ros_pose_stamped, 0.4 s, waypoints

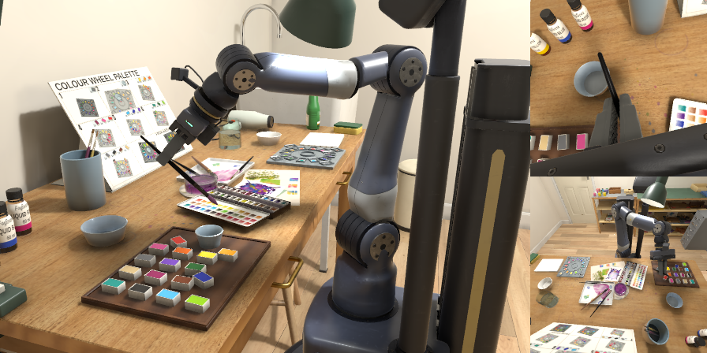R 423 228 154, 65 13 -75, 20 -98 1, 7. Base. Camera -57 970 402, 33 -89 -32, -94 -35 -1
pose: {position: {x: 0.4232, y: 0.2283, z: 0.1543}, orientation: {x: -0.930, y: -0.093, z: -0.354, w: 0.033}}
gripper: {position: 0.0066}
base: {forward: 0.0000, left: 0.0000, turn_left: 0.000}

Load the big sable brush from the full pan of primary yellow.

pose: {position: {x: 0.3528, y: 0.3532, z: 0.1436}, orientation: {x: -0.906, y: -0.230, z: -0.346, w: 0.087}}
gripper: {position: 0.0000}
base: {forward: 0.0000, left: 0.0001, turn_left: 0.000}
